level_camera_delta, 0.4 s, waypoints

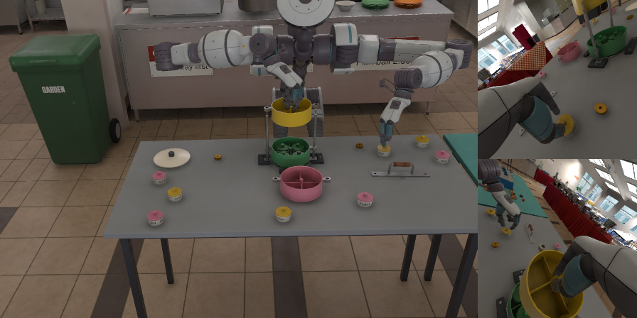R 166 759 1591, 4 100 -3, 65 -5 -75, 0, tips 22 43 153, 25 70 155, 9 55 79. L 546 931 1614, -2 100 -5, 53 5 85, 11, tips 22 -36 153, 23 -80 155, 8 -54 93. Camera 1001, -2 53 85, 100 4 0

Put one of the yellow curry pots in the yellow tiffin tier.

R499502500501503503500t502510497i501490497m500500500 L500500500500500500501t500500500i500500500m500500500
